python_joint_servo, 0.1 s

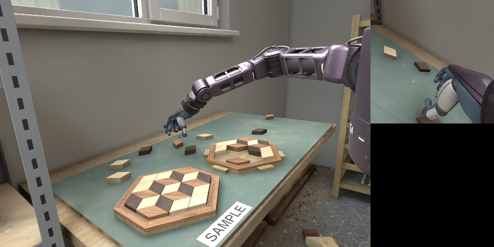R joints 97 58 -115 85 68 -39 67, 602 -310 77, 8 24 -97, 94 -35 -1, 26, tips 13 12 90, 13 66 91, 5 36 62, -9 33 54, -18 33 49. Torso joints 590. Base. Camera 250 470 359, 35 -90 -26, -93 -35 -5
arm.servo_j([1.688, 1.009, -2.008, 1.485, 1.187, -0.678, 1.175])
arm.gripper.move(0.026)
arm.move_thumb(0.013, 0.012, 0.090)
arm.move_index(0.013, 0.066, 0.091)
arm.move_middle(0.005, 0.036, 0.062)
arm.move_ring(-0.009, 0.033, 0.054)
arm.move_little(-0.018, 0.033, 0.049)
torso.move(0.590)
base.move(0.000, 0.000, 0.000)

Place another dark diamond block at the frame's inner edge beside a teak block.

arm.servo_j([1.605, 0.819, -1.952, 1.209, 1.192, -0.667, 1.337])
arm.gripper.move(0.027)
arm.move_ring(-0.009, 0.033, 0.055)
arm.move_little(-0.018, 0.033, 0.050)
